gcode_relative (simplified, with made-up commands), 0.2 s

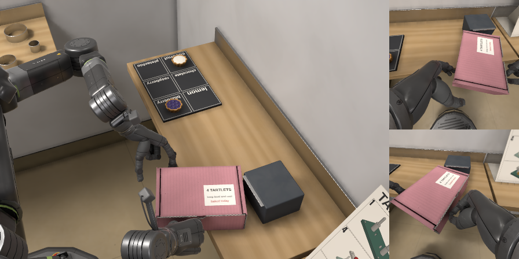R 438 -222 42, 4 56 -83, 98 -17 -7, 0, tips 14 37 124, 18 48 124, 6 44 68, -10 41 61, -21 40 55. L 435 -54 59, -15 -57 -81, -95 -13 28, 77, tips 15 -1 125, 23 -94 125, 6 -92 125, -10 -40 66, -22 -40 60. Base. Camera 252 -736 985, 27 62 -74, 92 -39 1

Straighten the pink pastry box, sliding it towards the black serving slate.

T1 G91 G1 X0.1 Y4.5 Z0.5
T2 G91 G1 X1.2 Y3.2 Z0.1 A0.1 B0.0 C-0.3 S75.4
T2 M100 (index) 0.5 1.1 0.1
